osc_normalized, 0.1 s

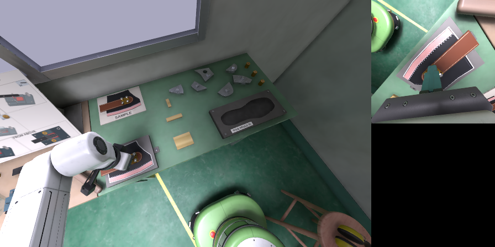R 626 362 53, 1 0 -100, 58 82 1, 0. Base. Head -22 67. Camera 495 173 553, 36 -15 -92, -38 -93 0

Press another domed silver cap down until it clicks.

[0.001, 0.000, 0.007, 0.000, 0.000, 0.000, 0.99, 0.000, 0.000, 0.000, 0.000, 0.000]
